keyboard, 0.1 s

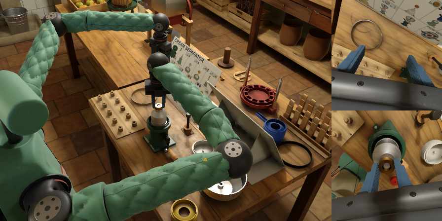R -30 884 1076, 0 100 0, 100 0 7, 30. L -25 861 1389, 0 100 0, 70 0 -71, 84. Base. Camera 1112, 0 65 76, 100 0 0

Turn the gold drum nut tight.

R> e12 x30
